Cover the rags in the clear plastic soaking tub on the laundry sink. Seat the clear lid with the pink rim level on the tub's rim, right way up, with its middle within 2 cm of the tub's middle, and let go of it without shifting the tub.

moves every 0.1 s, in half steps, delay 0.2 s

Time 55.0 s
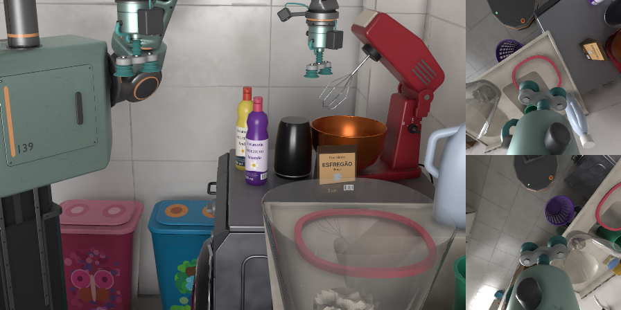C520 R466549481500600500570500571040e392493488 L547569573500600500571500570040e475496562

hold
L505512497
L511528490
L519548482
L526562478
L531576475
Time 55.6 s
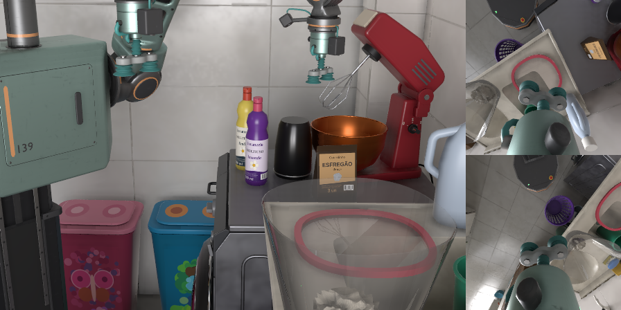C520 R466548481500600500570500571040e392493488 L550575571500600500571500570040e479499560

L532586471
L532590471
L534594471
L531594473
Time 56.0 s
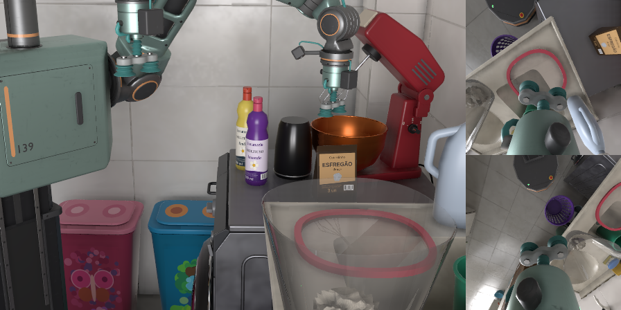C520 R466549481500600500570500571040e392493487 L557593565499600500571500570040e489508555

L529596474
L527598476e546564474
L526596478
L522598479
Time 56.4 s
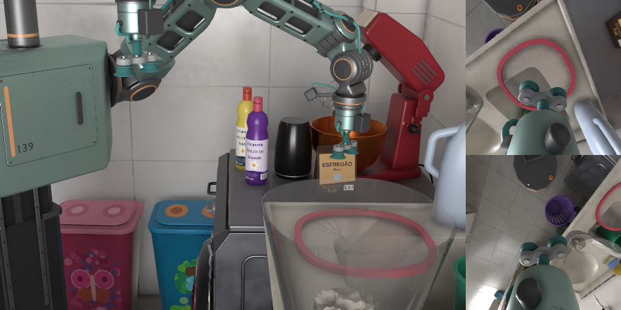C520 R466549481500600500570500571040e392493487 L563615559499600500571501570040e501521550

L518600484
L515592489
L510578492
L505560495
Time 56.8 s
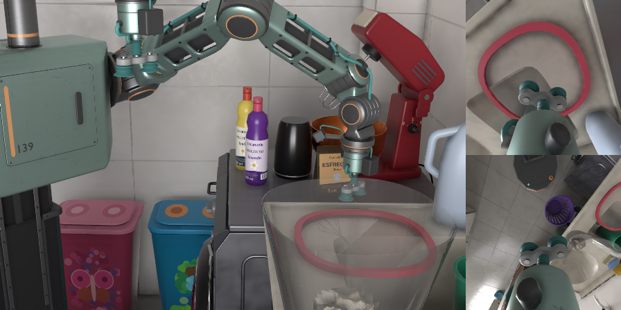C520 R466549481500600500570500571040e392493487 L568636556499600500571501570040e510535548

L501542496
L498524500
hold
L500500500
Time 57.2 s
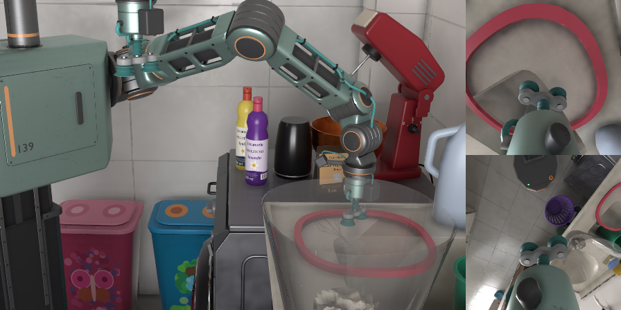C520 R466549481500600500570500571040e392493487 L568646555500600500571500570040e513542547

hold
L500500500500500500460
L500502500
L498508500
L498510500
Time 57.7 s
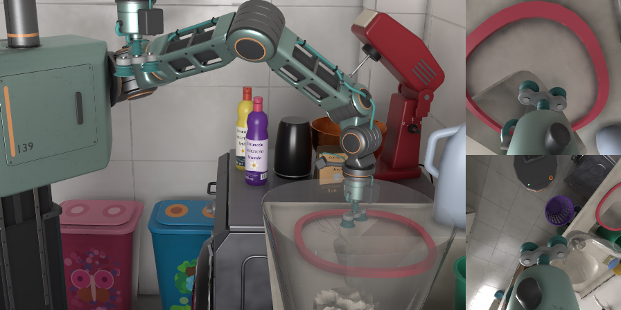C520 R466549481500600500570500571040e392493487 L568646555500600500571500570040e513542547

L500510500
L500510500
L500512500
L500510500500500498500
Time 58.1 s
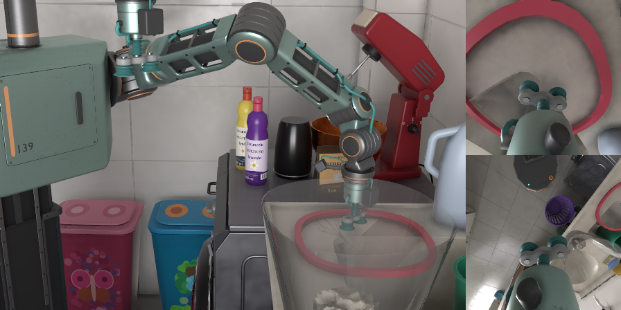C520 R466549481500600500570500571040e392493487 L568648555500600500571500570000e513544547

L500510500
L498510500
L500510500
L500512500
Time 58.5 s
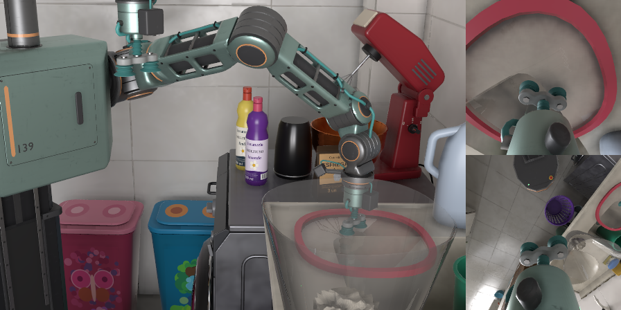C520 R466549481500600500570500571040e392493487 L568651555500600500571500570000e514545546

L500500500
hold
hold
hold
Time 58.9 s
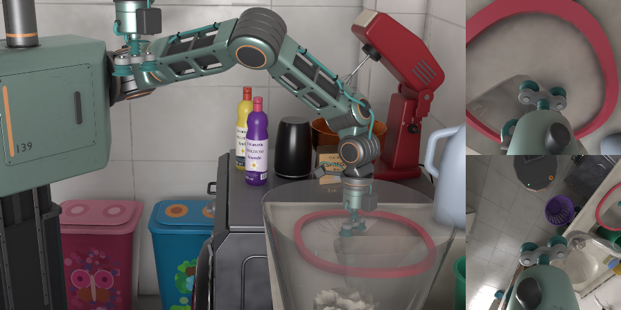C520 R466549481500600500570500571040e392493487 L568651555501600500571500570000e514545546

hold
hold
L502482500
L502460500
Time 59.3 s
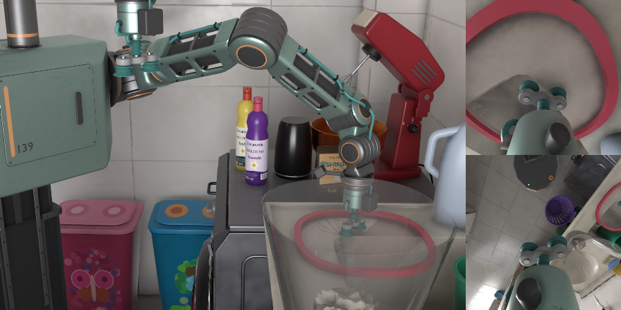C520 R466548481500600500570500571040e392493487 L568651555500600500571500570000e514545546

L500438500
L498424500
L498410500
L500400500
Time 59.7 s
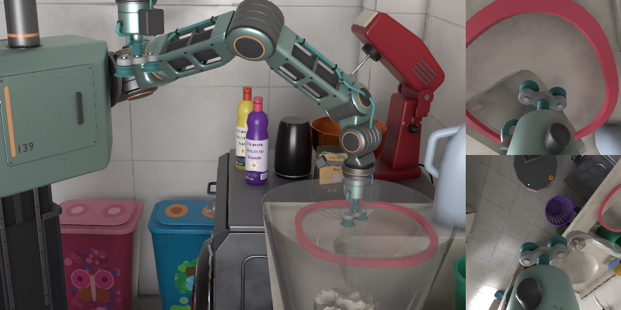C520 R466549481500600500570500571040e392493487 L568641555501600500571499570000e510537547

L500396500
L500396500
L500398498500498502500
L498398491500496502500
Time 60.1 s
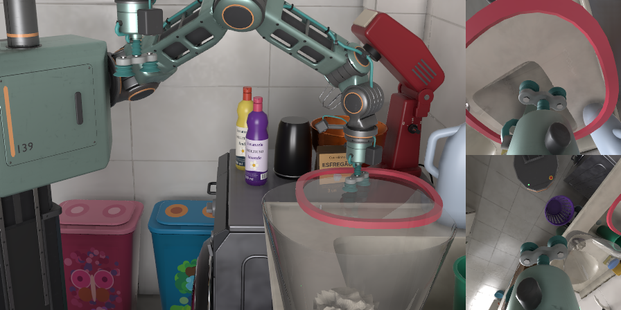C520 R466549481500600500570500571040e392493487 L568619554501600500571499570000e503523551

L495402478500494500500e469458517
L490406465500492500500
L484416447500494500500
L479430433500494500500
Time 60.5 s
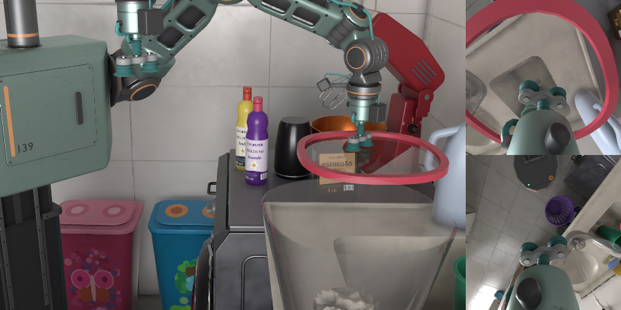C520 R466549481500600500570501571040e392493488 L567597551501600500569499573000e496512555

L477448418500494500500
L475466409500494502500
L472480405500492502500
L471490400498492500500
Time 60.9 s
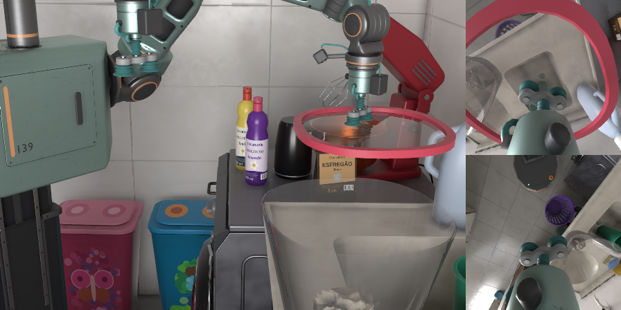C520 R466548481500600500570500571040e392493488 L562583535501600501565499576000e491508555

L471498402498494500500
L471500402498494500500
L471500400498494500500
L473502403498494500500
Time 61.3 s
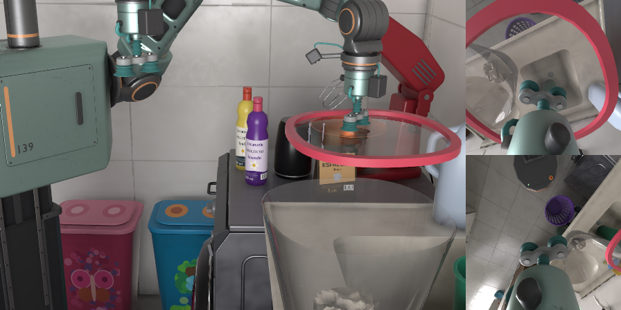C520 R466549481500600500570500571040e392493488 L556581513500600501561499580000e490511551

L473502403498494500500
L471504402500494500500
L471508402500494500500
L472514405498494500500
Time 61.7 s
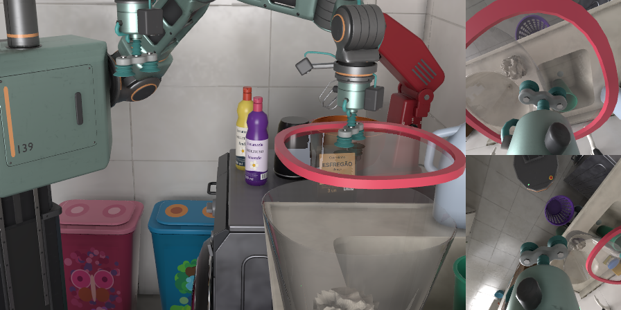C520 R466549481500600500570500571040e392493488 L550581492500600501556499583000e492518544

L477522420
L480528439
L489530462
L496528483
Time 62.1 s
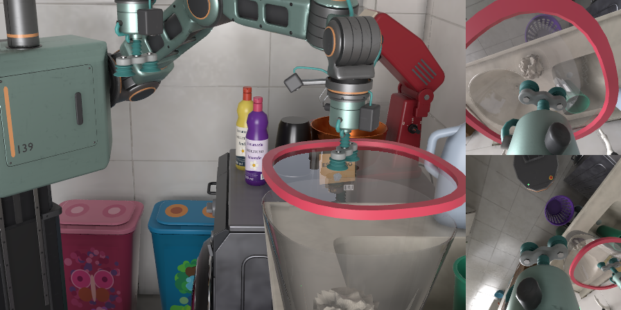C520 R466549481500600500570500571040e392493488 L544585472500600501554499584000e494529536

L500516494
L500506500
hold
hold
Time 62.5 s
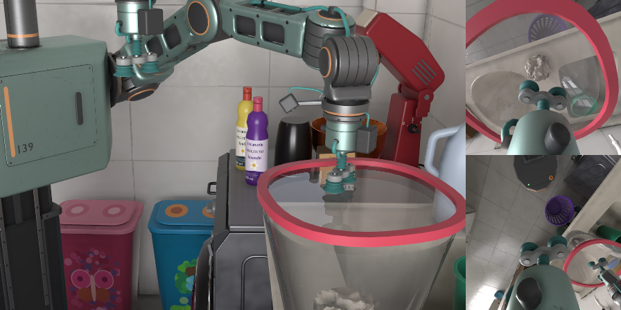C520 R466549481500600500570500571040e392493488 L543590469500600500554500584000e495532534

hold
L500504500
L498508500
L498510500
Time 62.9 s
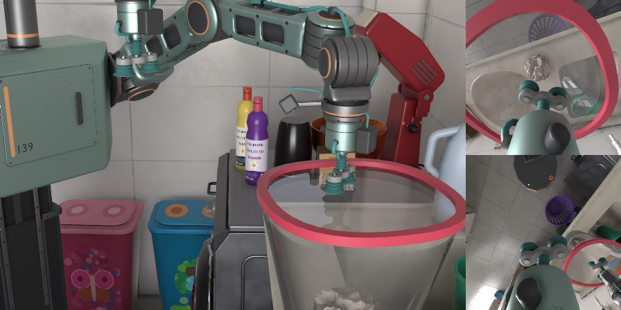C520 R466549481500600500570500571040e392493488 L543590469500600500554500584000e494532534

L498510500500502500500
L498512500
L500512500
L500510500
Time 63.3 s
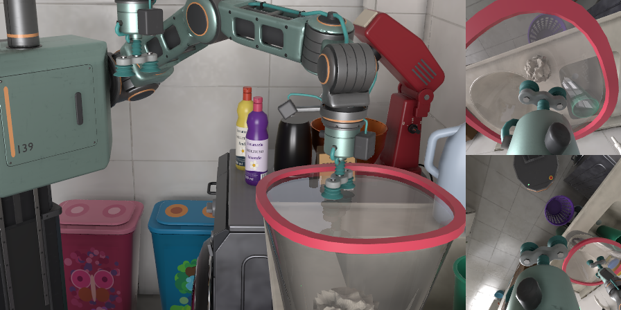C520 R466549481500600500570500571040e392493488 L542593469500600500554500584000e494533534

L500510500
L500510500
L500500500
L500498500
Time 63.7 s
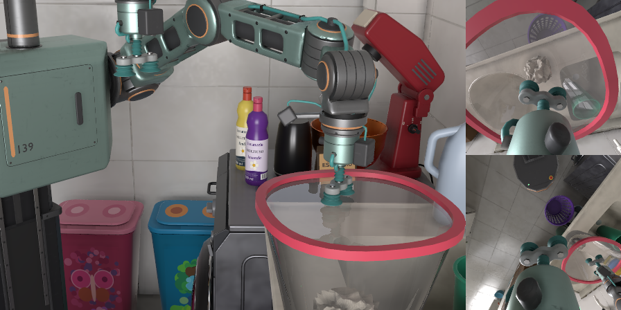C520 R466548481500600500570500571040e392493488 L542595469500600500555500584000e494533533

hold
hold
hold
hold
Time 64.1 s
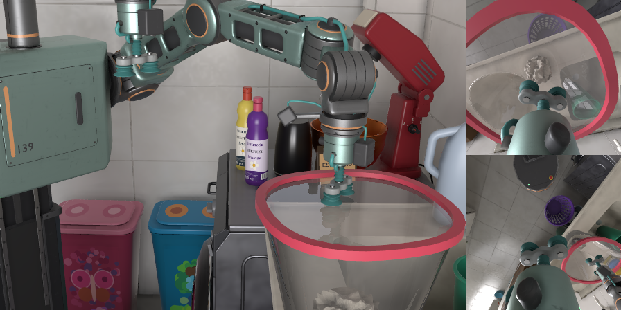C520 R466549481500600500570500571040e392493488 L542594469500600500554500584000e494533533

L500500500500500500530
hold
hold
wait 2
L500492502
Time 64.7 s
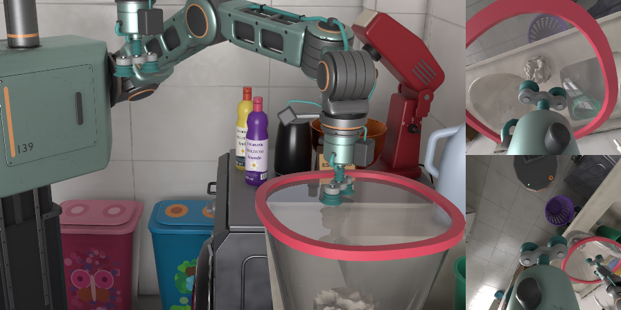C520 R466549481500600500570500571040e392493488 L542595469500600500554500584040e494533533

L500480502
L494464507
L490450514500500502500
L479438528
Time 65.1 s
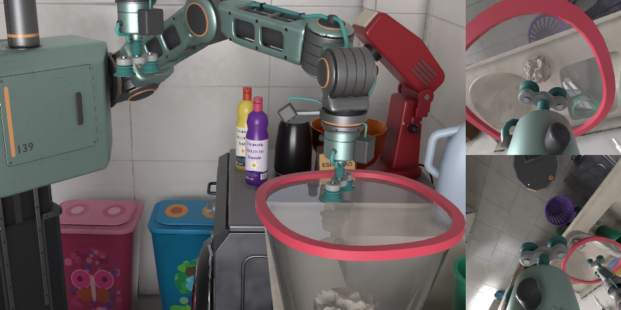C520 R466549481500600500570500571040e392493488 L542592469500600500554500584040e494531534

L469430542
L463434549
L461446548500500500500
L467460541
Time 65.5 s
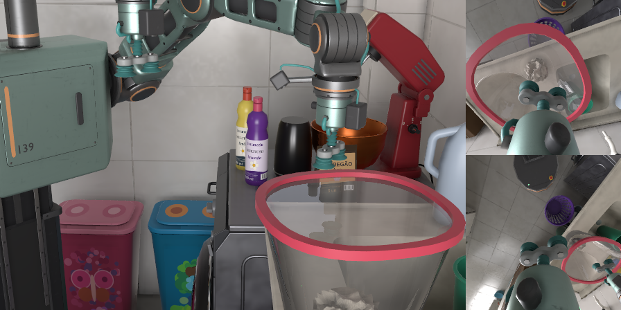C520 R466549481500600500570500571040e392493488 L537578476500600500555500584040e487516541

L475472533
L485484521
hold
hold
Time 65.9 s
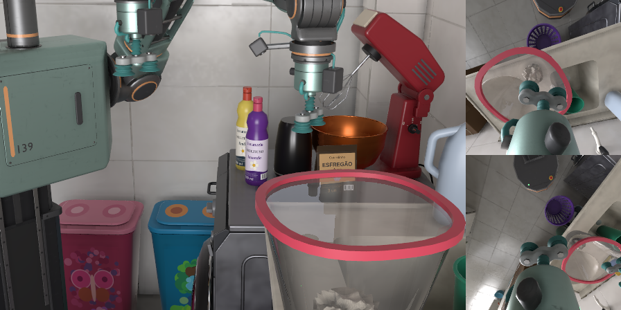C520 R466548481500600500570500571040e392493488 L530570484500600499555500584040e480507547

hold
L500500500
hold
hold
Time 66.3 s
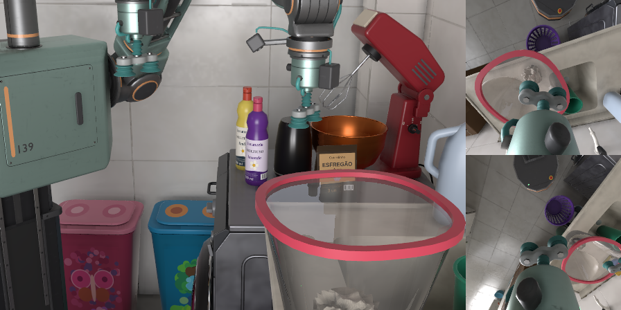C520 R466549481500600500570500571040e392493488 L530570484500600500555500584040e480507547

hold
hold
hold
hold
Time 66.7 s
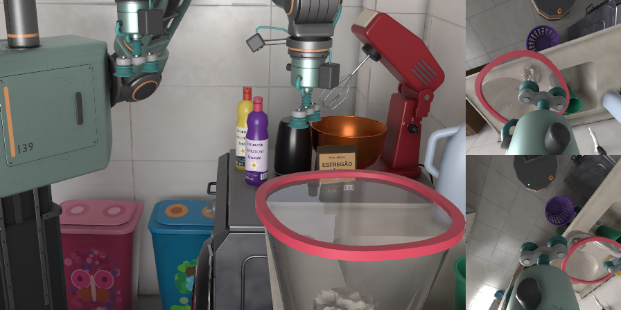C520 R466549481500600500570500571040e392493488 L530569485500600500555500584040e480507547

hold
hold
hold
hold
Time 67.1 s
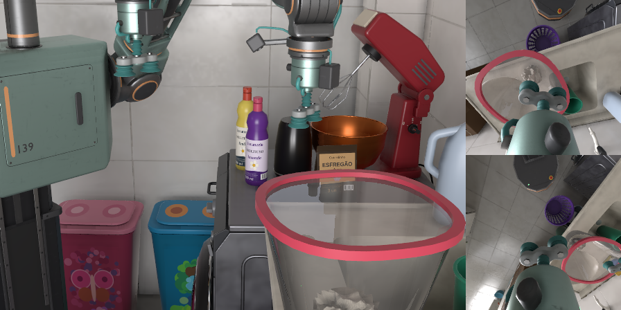C520 R466549481500600500570500571040e392493488 L530570484500600500555500584040e480507547

done
